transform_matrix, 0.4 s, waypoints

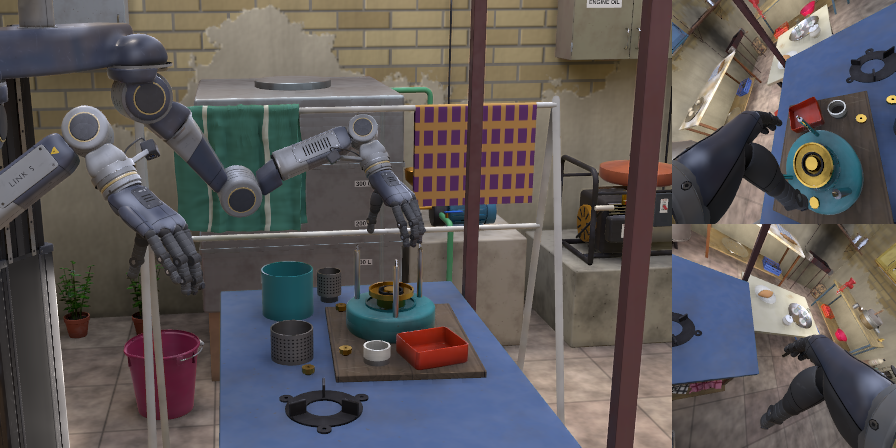R 463 -204 331, 0 0 -100, 100 0 0, 96, tips 15 -12 123, 21 106 124, 4 106 125, -13 107 122, -28 104 102. L 501 493 226, -1 1 -100, -90 43 1, 96, tips 15 17 120, 21 -111 121, 4 -112 123, -12 -111 119, -28 -106 101. Base. Camera 1268 -1162 735, -46 85 -26, 88 48 -1
right matrix: 0.000 1.000 -0.002 0.463 1.000 0.000 0.000 -0.204 0.000 -0.002 -1.000 0.331; gripper: 0.096; thumb: 0.015 -0.012 0.123; index: 0.021 0.106 0.124; middle: 0.004 0.106 0.125; ring: -0.013 0.107 0.122; little: -0.028 0.104 0.102
left matrix: -0.429 -0.903 -0.007 0.501 -0.904 0.429 0.007 0.493 -0.003 0.009 -1.000 0.226; gripper: 0.096; thumb: 0.015 0.017 0.120; index: 0.021 -0.111 0.121; middle: 0.004 -0.112 0.123; ring: -0.012 -0.111 0.119; little: -0.028 -0.106 0.101
base: 0.000 0.000 0.000

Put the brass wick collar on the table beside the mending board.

right matrix: 0.000 1.000 -0.001 0.463 1.000 0.000 0.000 -0.203 0.000 -0.001 -1.000 0.331
left matrix: -0.434 -0.901 0.002 0.504 -0.901 0.434 0.004 0.491 -0.004 0.000 -1.000 0.219; ring: -0.012 -0.112 0.119; little: -0.029 -0.109 0.098
